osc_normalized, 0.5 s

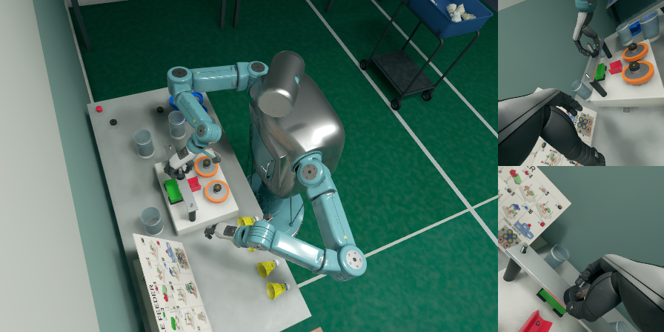R 501 -1 217, 2 -2 -100, 100 2 2, 33, tips 15 23 124, 21 71 125, 3 71 125. L 443 297 222, 0 0 -100, -71 70 0, 85, tips 15 3 125, 21 -97 126, 4 -96 125. Base. Camera 657 614 1330, -31 -42 -85, -91 40 13

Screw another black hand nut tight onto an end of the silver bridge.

[0.061, -0.173, 0.427, 0.000, -0.002, -0.025, 0.10, 0.000, -0.030, 0.000, 0.000, 0.022, 0.000, 0.006, 0.026, 0.001, 0.000, 0.000, 0.000, 0.000, 0.000, 0.000, -0.76, 0.000, 0.000, 0.000, 0.000, 0.000, 0.000, 0.000, 0.000, 0.000, 0.000, 0.000, 0.000]
